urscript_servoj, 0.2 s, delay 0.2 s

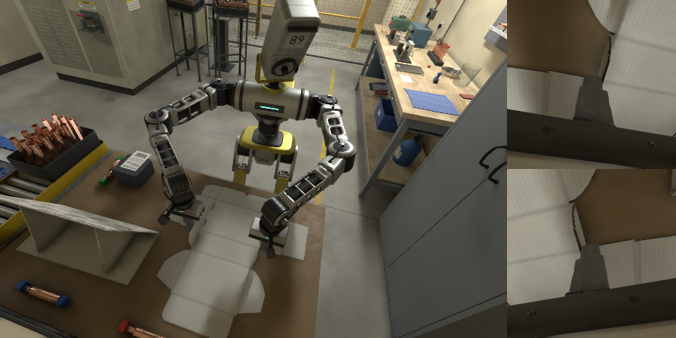R joints 86 34 -91 74 89 -84 45, 542 -193 899, 1 4 -100, -9 -99 -4, 0. L joints 91 11 -103 54 101 -79 36, 570 74 898, -1 -5 -100, -10 -99 5, 0. Torso joints 394. Base. Camera 956 59 1630, -71 -8 -70, -18 98 7
servoj([1.4956, 0.5885, -1.5820, 1.2841, 1.5548, -1.4693, 0.7890]) # right
rq_move(255) # right
servoj([1.5946, 0.1917, -1.7947, 0.9379, 1.7617, -1.3806, 0.6257]) # left
rq_move(255) # left
set_torso([0.394])
set_base([0.000, 0.000, 0.0000])

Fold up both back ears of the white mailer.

servoj([1.4103, 0.6339, -1.5013, 1.2850, 1.7127, -1.2773, 0.6968]) # right
rq_move(254) # right
servoj([1.4951, 0.2487, -1.6530, 0.9480, 1.8646, -1.2596, 0.5393]) # left
set_torso([0.388])
set_base([0.000, 0.000, -0.0002])
